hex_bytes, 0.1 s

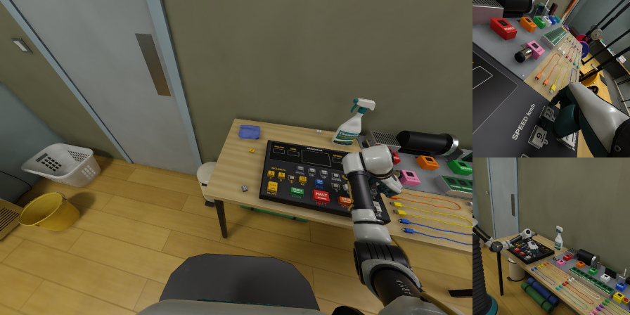R 559 583 336, 1 100 -2, 98 -1 -19, 15, tips 16 26 124, 16 68 125, 6 45 63, -10 43 56, -22 42 51. Base. Camera 649, 0 75 67, 100 0 0

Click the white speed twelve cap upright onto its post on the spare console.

7FF80E7B2800800800BAD7F17FF80080080080080080D82680080D81A80D7F3833800800800
